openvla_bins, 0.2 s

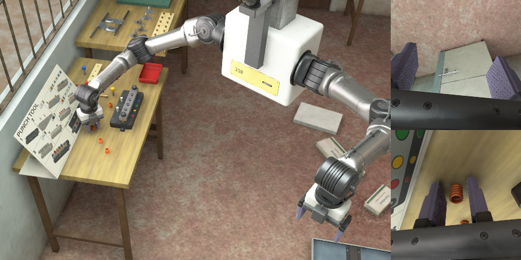R -433 -13 2020, -3 72 70, 86 -34 38, 31. L 310 230 1194, -2 72 70, 78 45 -43, 94. Base. Camera 1428, 2 -72 -70

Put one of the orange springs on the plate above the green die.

128 128 128 128 128 128 5 128 128 128 128 128 128 255 128 128 128
